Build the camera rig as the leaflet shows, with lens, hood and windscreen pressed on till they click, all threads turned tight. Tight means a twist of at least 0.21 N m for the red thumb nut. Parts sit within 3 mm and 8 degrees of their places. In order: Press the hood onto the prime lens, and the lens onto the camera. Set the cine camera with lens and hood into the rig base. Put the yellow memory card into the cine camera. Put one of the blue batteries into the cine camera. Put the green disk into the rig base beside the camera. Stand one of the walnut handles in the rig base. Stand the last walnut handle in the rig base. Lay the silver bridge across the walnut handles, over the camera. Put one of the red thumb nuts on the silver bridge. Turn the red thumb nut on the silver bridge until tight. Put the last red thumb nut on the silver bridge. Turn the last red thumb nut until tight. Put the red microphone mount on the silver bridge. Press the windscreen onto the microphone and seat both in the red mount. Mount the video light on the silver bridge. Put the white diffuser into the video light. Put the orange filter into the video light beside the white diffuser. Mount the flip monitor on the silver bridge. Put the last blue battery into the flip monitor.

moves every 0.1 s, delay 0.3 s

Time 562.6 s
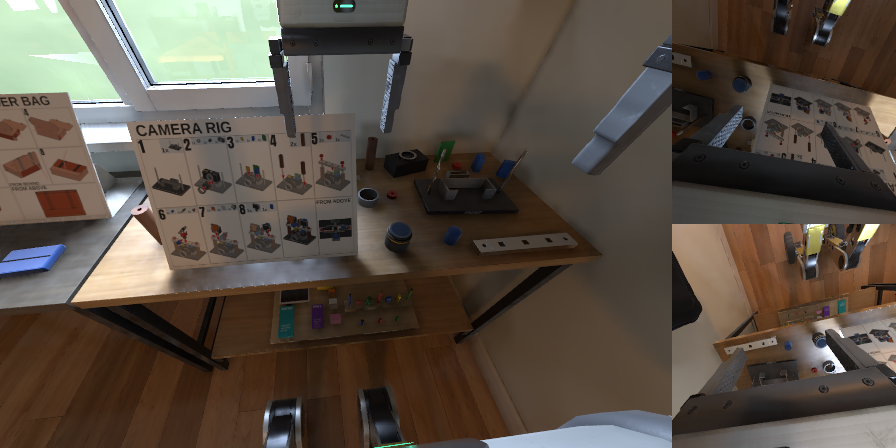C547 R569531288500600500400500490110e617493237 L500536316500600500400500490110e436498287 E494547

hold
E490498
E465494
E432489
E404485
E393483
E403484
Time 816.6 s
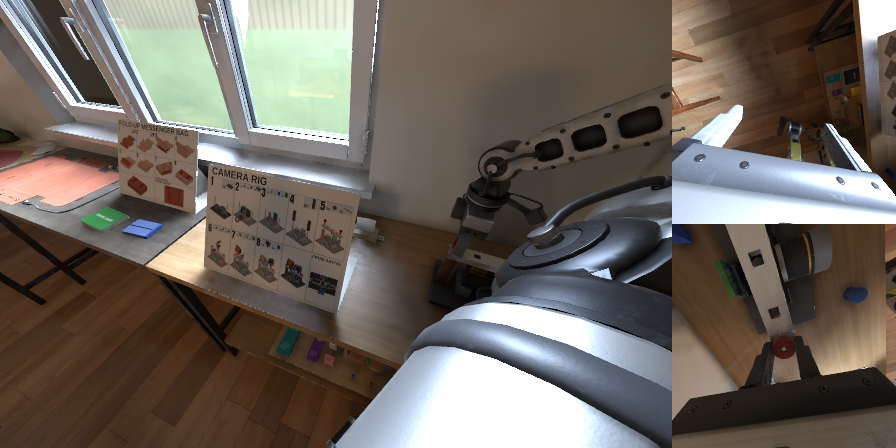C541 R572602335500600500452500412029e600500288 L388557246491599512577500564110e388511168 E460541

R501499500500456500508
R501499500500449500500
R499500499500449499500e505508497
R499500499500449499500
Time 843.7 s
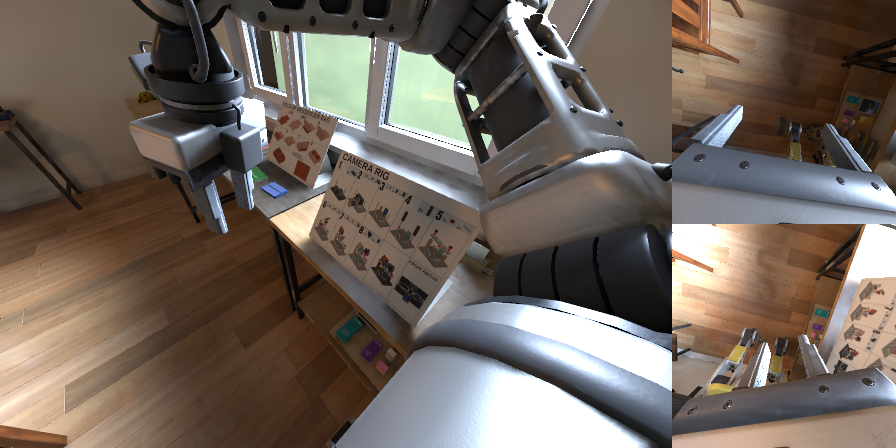C541 R466551301486599506536500593041e539502328 L388557246491599512577499564110e388511168 E460541

B523500499
L498501501 B533500500
B542500500
B549500500
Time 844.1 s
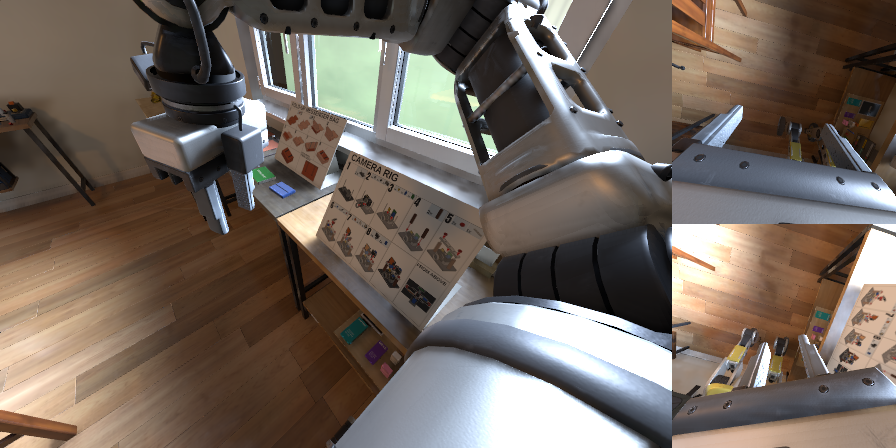C541 R466551302486599506536500593041e538503329 L388557246490599512577500564110e388511169 E460541

B555500500
B560500501
B564500501
B566500500
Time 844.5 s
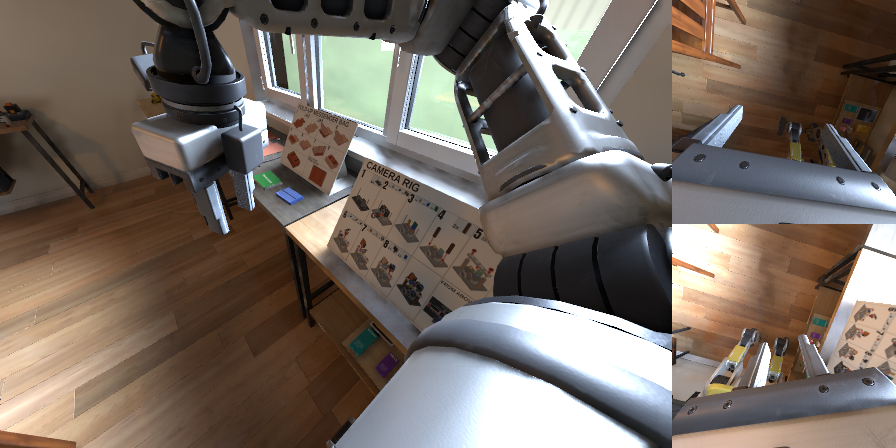C541 R466551302486599506536500593041e539503328 L388557246491599512577500564110e388511169 E460541

R500500500 B567500500
B566500500
B564500500
B560500500
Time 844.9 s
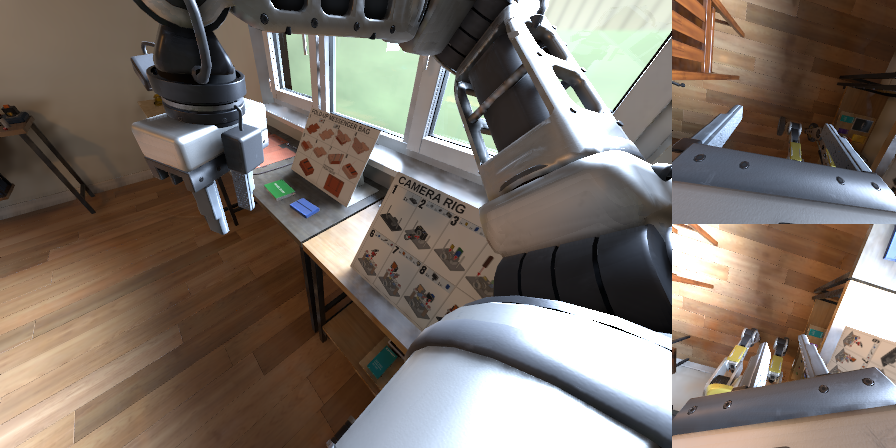C541 R466551302486599506536500593041e539503328 L388557246491599512577500564110e388511168 E460541

B555500501
B549500501
B542500500
B534500500
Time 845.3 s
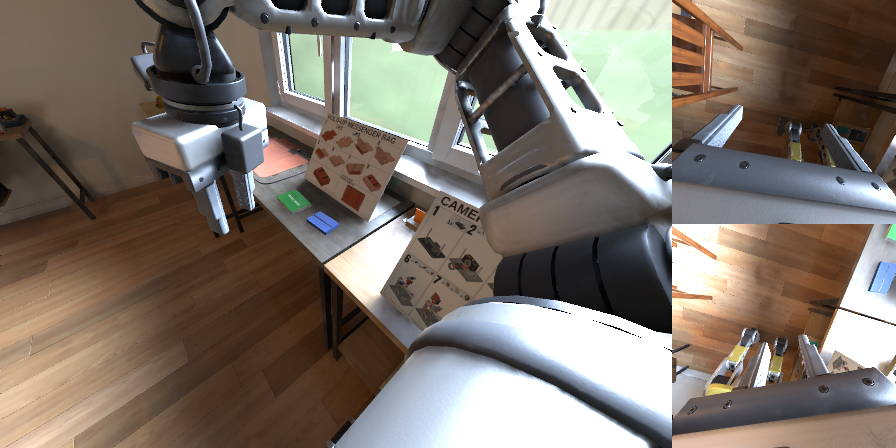C541 R466551302486599506536500593041e539503328 L389557246491599511577500564110e388511168 E460541

B524500500
B514500500
B505500499
B500500493
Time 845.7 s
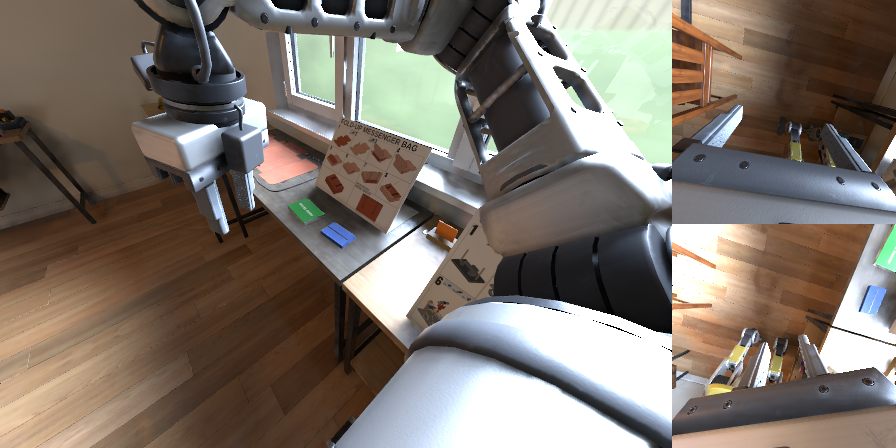C541 R466551302486599505536500593041e539502328 L389557246491599511577500564110e388511168 E460541

B499500483
B500500471
R500500501 L500500502 B501500460
B501500450
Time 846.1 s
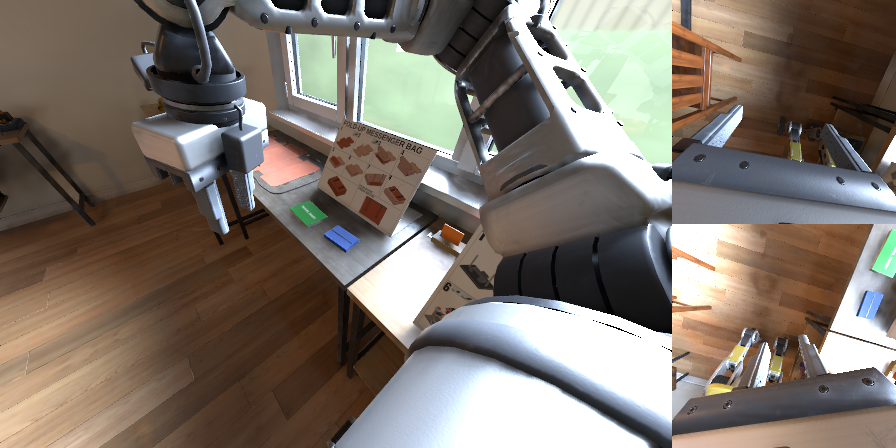C541 R466551302486599506536500593041e539503328 L389557246491599512577500564110e388511169 E460541

R501500501 B501500442
B500500435
B500500430
B500500426
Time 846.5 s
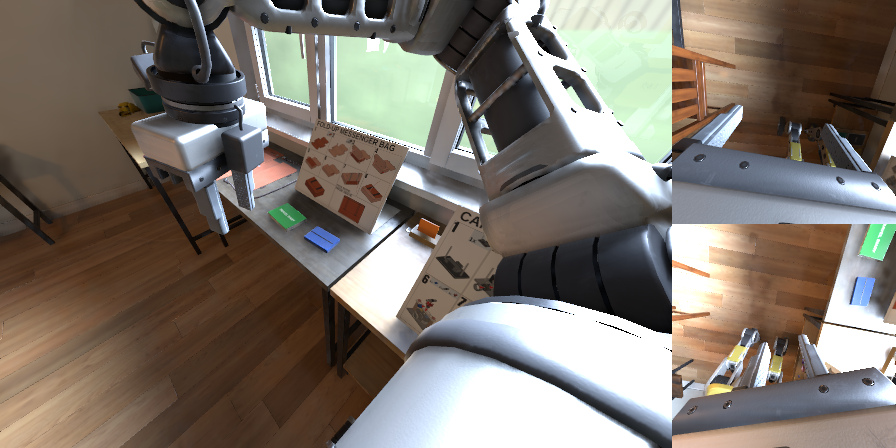C541 R466551302486599506536500593041e539503328 L389557247491599512577500564110e388511169 E460541

B500500424
L500500501 B500500423
B500500425
B500500429
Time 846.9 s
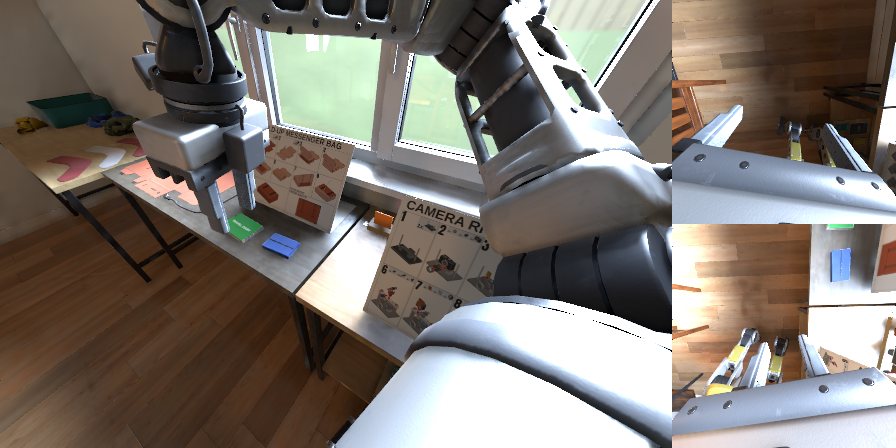C541 R466551302486599506536500593041e542503327 L389557247491599511577500564110e387511172 E460541

B500500434
L500500499 B500500440
B500500448
B500500458
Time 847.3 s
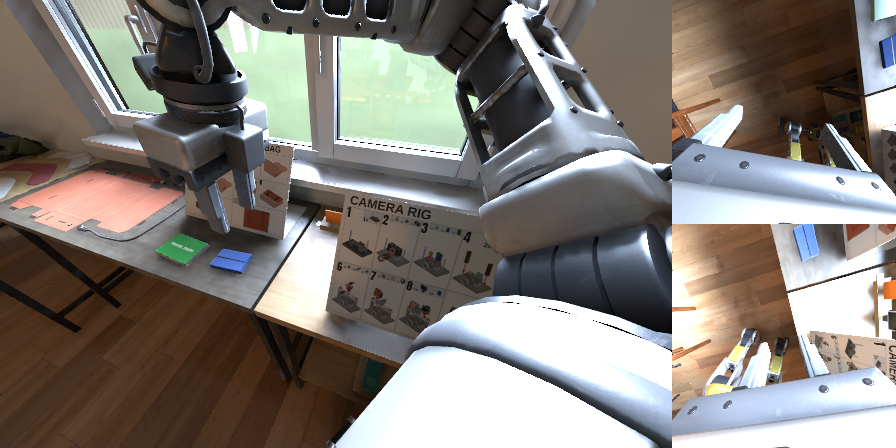C541 R466551302486599506536500593041e542503327 L388557247491599511577500564110e387511172 E460541

L500500499 B500500468
B500500479
R499500499 B500500491
L499500499
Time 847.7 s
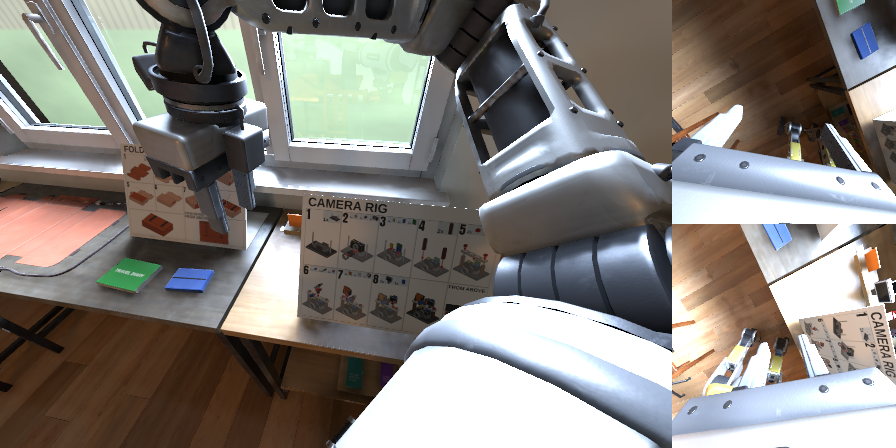C541 R466551302486599506536500593041e539503328 L388557247491599511577500564110e388511169 E460541

hold
hold
hold
R503504512500501500500
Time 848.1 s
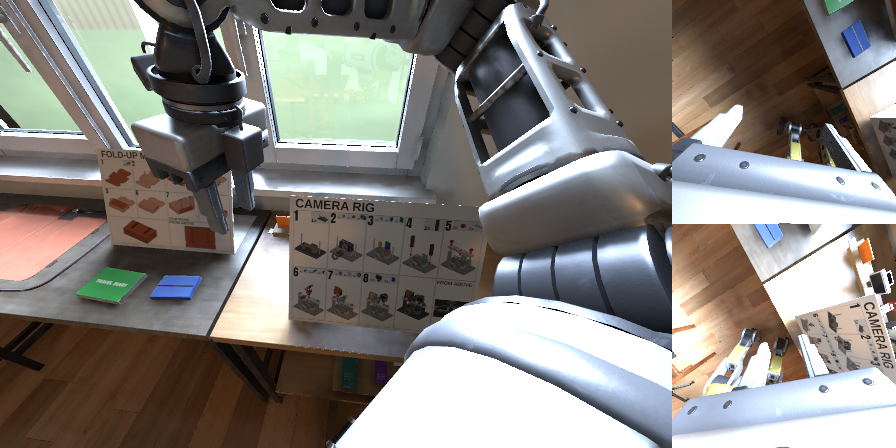C541 R466551302486599506536500593041e539503328 L388557246491599511577500564110e388511169 E460541

R506508526499504500503
R510513541497516499500
R513516550496529497504
R514517551496536496500
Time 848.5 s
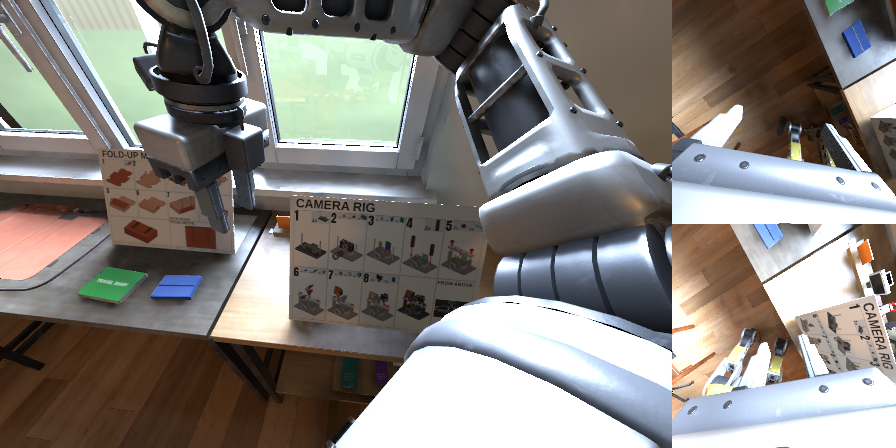C541 R466551304486599506537500593041e540503329 L388557246491599512577500564110e388511169 E460541

R513515548496538496504
R512514545497538496500e506505501
R512514542498538496503e503503501
R512514539499539496500e501503501
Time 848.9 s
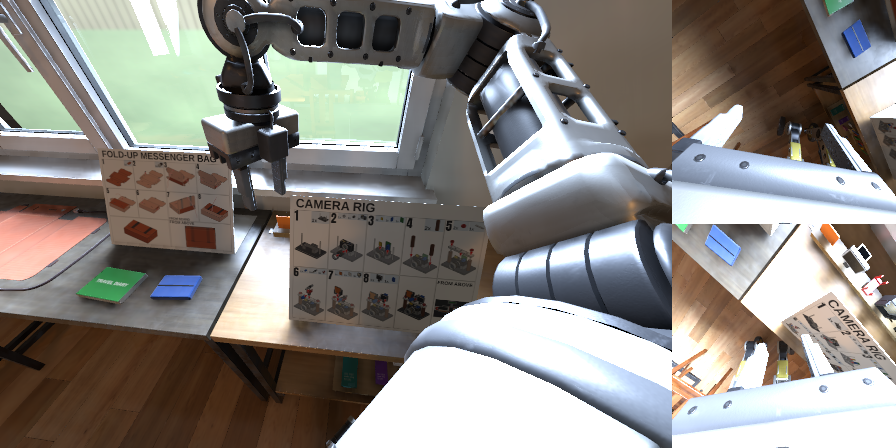C541 R471558323492600504569503573048e547510331 L388557246491599512577500564110e388511168 E460541

R513514538500539496505
R513514537501538496500
R514515536501538495504
R515516534501538495500
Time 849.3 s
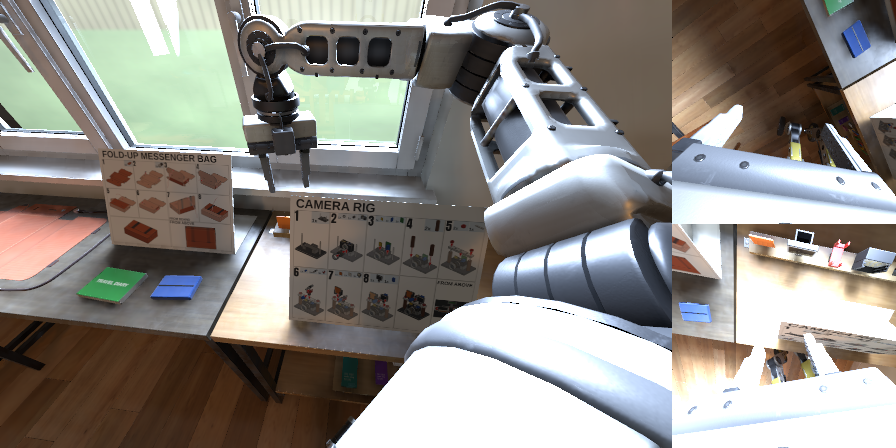C541 R477564342500600502598500521055e548512332 L388557246491599512577500564110e388511168 E460541

R516516533503538495503
R519518533504538495500
R521520532504539495504
R522523529505539495500
